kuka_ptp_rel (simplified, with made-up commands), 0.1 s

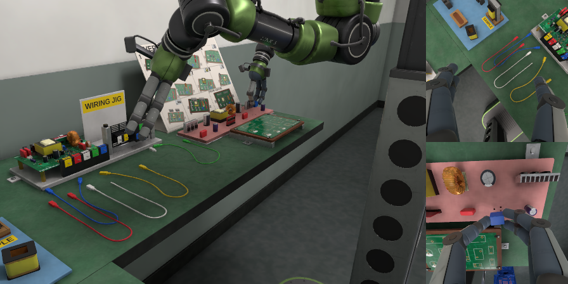R joints 13 0 89 39 -97 74, 456 -238 68, 5 0 -100, 6 -100 1, 19, tips 0 -18 145, 12 18 146, -12 18 146. L joints 70 -21 128 45 -95 64, 282 488 214, 30 40 -87, 73 -68 -6, 126, tips 0 75 145, 12 -74 147, -12 -74 147. Torso joints 837. Base. Camera -206 908 418, 56 -74 -37, -80 -60 1

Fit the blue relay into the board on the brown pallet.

R: PTP_REL {A1 -0.92, A2 -1.15, A3 1.67, A4 -2.71, A5 -3.47, A6 -8.07}
R: GRIP(4.0)
